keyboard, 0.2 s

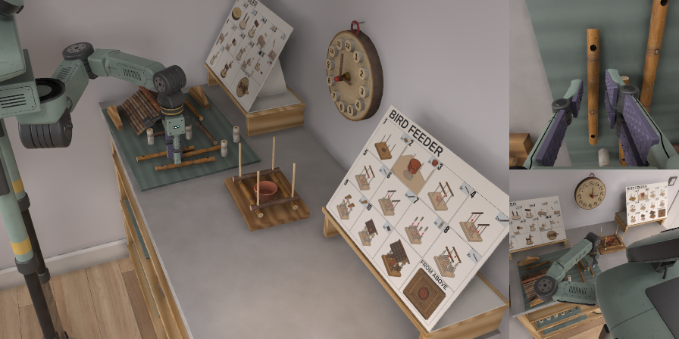R -228 929 1410, 0 100 0, -32 0 95, 26. Base. Camera 982, 0 57 82, 100 -1 0

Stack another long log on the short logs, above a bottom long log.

> f6 s1
